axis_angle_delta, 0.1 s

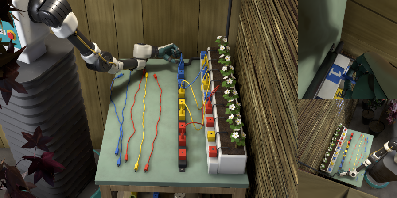R 535 -472 67, -1 -96 -27, 100 -1 0, 0, tips 16 38 106, 18 59 109, 6 45 63, -11 43 56, -22 42 51. Base. Camera -976 -1199 1242, 65 40 -65, 50 -86 -4

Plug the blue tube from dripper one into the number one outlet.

position: -0.3 0.1 -0.7; rotation: 0.54 0.84 0.02 0.7; gripper: 0.0; thumb: 0.2 1.1 -0.6; index: 0.2 -1.2 -0.7; middle: 0.0 0.0 0.0; ring: 0.0 0.0 0.0; little: 0.0 0.0 0.0
